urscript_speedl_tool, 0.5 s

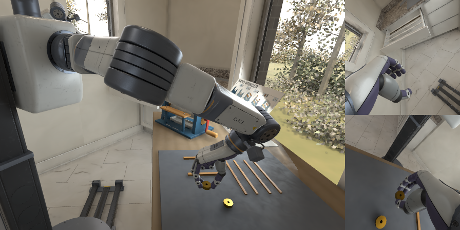R 116 362 420, 0 100 0, -97 0 25, 18, tips 15 31 124, 24 65 125, 6 62 125, -9 40 59, -21 39 53. L -571 38 1178, 0 100 0, -28 0 -96, 42, tips 15 -18 125, 21 -75 125, 4 -76 125, -12 -76 122, -27 -78 109. Base. Camera 1258, 2 35 94, 100 -4 0

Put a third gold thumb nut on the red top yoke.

speedl(in_tool([-0.001, 0.002, -0.001, 0.00, 0.00, 0.00]), a=5) # right
rq_move(247) # right
set_thumb([0.000, 0.003, 0.001]) # right
set_index([0.000, 0.000, 0.000]) # right
set_middle([0.000, 0.000, 0.000]) # right
set_ring([-0.001, 0.006, -0.006]) # right
set_little([-0.002, 0.005, -0.005]) # right
speedl(in_tool([0.000, 0.000, 0.000, 0.00, 0.00, 0.00]), a=5) # left
rq_move(143) # left
set_thumb([0.000, 0.000, 0.000]) # left
set_index([0.000, 0.000, 0.000]) # left
set_middle([0.000, 0.000, 0.000]) # left
set_ring([0.000, 0.000, 0.000]) # left
set_little([0.000, 0.000, 0.000]) # left
set_base([0.000, 0.000, 0.000])
